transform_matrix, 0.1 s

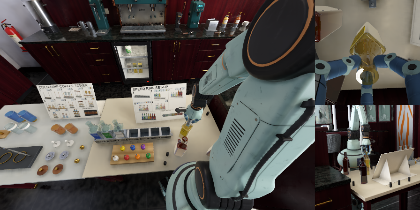R 269 -137 979, -1 0 -100, 59 -81 0, 21, tips 0 -19 145, 16 9 145, -16 8 145. Base. Camera 41 179 1552, 58 -26 -77, -41 -91 0
matrix: 0.807 0.591 -0.008 0.269 0.591 -0.807 -0.001 -0.137 -0.007 -0.004 -1.000 0.979; gripper: 0.021; thumb: 0.000 -0.019 0.145; index: 0.016 0.009 0.145; middle: -0.016 0.008 0.145
base: 0.000 0.000 0.000

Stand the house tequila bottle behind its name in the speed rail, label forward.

matrix: 0.796 0.605 0.012 0.271 0.605 -0.796 0.000 -0.129 0.009 0.007 -1.000 1.003; gripper: 0.006; thumb: 0.000 0.007 0.130; index: -0.016 -0.010 0.120; middle: 0.015 -0.008 0.122
